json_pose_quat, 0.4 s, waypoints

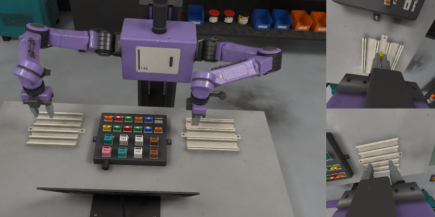R 481 -414 148, 0 0 -100, 2 -100 0, 46. L 442 165 106, 0 1 -100, -100 -2 0, 8. Base. Camera 1230 15 1030, -68 2 -74, -3 100 5
{"right": {"position": [0.481, -0.414, 0.148], "rotation": [0.000, 1.000, 0.009, 0.000], "gripper": 0.046}, "left": {"position": [0.442, 0.165, 0.106], "rotation": [0.003, -0.715, 0.700, 0.002], "gripper": 0.008}, "base": [0.000, 0.000, 0.000]}

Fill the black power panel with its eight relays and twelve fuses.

{"left": {"position": [0.412, 0.054, 0.105], "rotation": [0.000, -0.714, 0.700, 0.000], "gripper": 0.000}}
